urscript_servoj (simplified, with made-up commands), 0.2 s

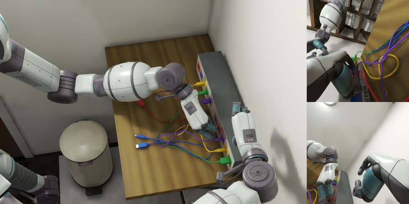R joints 65 38 -47 81 128 -54 -74, 776 -63 223, 16 67 -73, 9 72 68, 8, tips 24 38 133, 26 79 135, 9 55 93. L joints 35 13 -19 99 52 -61 -80, 750 20 48, 65 -13 -75, 0 98 -18, 1, tips 24 -43 133, 27 -72 135, 9 -56 78. Torso joints 534. Base. Camera 418 -640 1205, 10 58 -81, 98 -18 -1
right: servoj([1.1398, 0.6605, -0.8239, 1.4154, 2.2348, -0.9372, -1.2882])
right: rq_move(237)
right: set_thumb([0.024, 0.038, 0.133])
right: set_index([0.026, 0.079, 0.135])
right: set_middle([0.009, 0.055, 0.093])
left: servoj([0.6166, 0.2329, -0.3243, 1.7250, 0.9008, -1.0667, -1.4004])
left: rq_move(253)
left: set_thumb([0.024, -0.043, 0.133])
left: set_index([0.027, -0.072, 0.135])
left: set_middle([0.009, -0.056, 0.078])
set_torso([0.534])
set_base([0.000, 0.000, 0.0000])

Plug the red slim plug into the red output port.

right: servoj([1.1401, 0.6600, -0.8237, 1.4145, 2.2351, -0.9377, -1.2886])
right: set_index([0.026, 0.080, 0.135])
left: servoj([0.6233, 0.2321, -0.3245, 1.7161, 0.9040, -1.0654, -1.4034])
left: rq_move(255)
left: set_thumb([0.024, -0.048, 0.131])
left: set_index([0.028, -0.068, 0.133])
